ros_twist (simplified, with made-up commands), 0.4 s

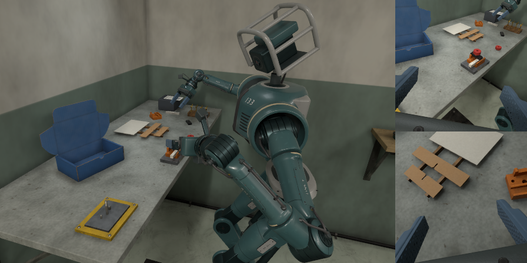R 451 -477 114, 55 44 -71, 60 -80 -4, 92. L 319 277 237, 43 -84 -34, -90 -41 -14, 110. Base. Camera 261 998 585, 4 -92 -39, -100 -6 4

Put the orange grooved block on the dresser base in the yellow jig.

right_twist: {linear: {x: 0.077, y: -0.063, z: -0.032}, angular: {x: -0.03, y: 0.00, z: -0.04}}
right_gripper: {position: 0.092}
left_twist: {linear: {x: 0.000, y: 0.000, z: 0.000}, angular: {x: 0.00, y: 0.00, z: 0.00}}
left_gripper: {position: 0.110}
cmd_vel: {linear: {x: 0.001, y: 0.001}, angular: {z: 0.001}}
